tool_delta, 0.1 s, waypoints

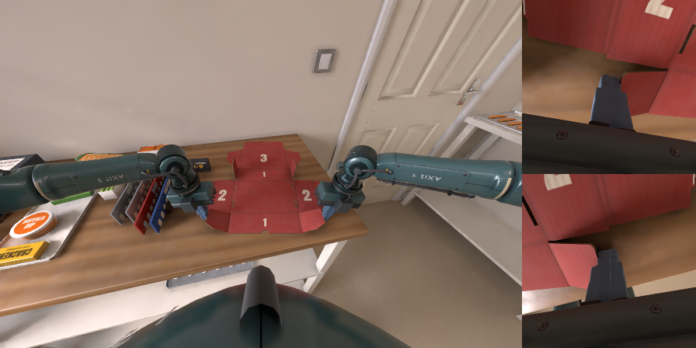R 195 447 307, -13 99 0, 99 13 -1, 0. L -170 447 310, 13 99 0, 99 -13 0, 0. Base. Head 0 42. Camera 473, 0 67 74, 100 0 0

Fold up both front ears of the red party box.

R500490492512500499500 L500510492488500500500 B500500500
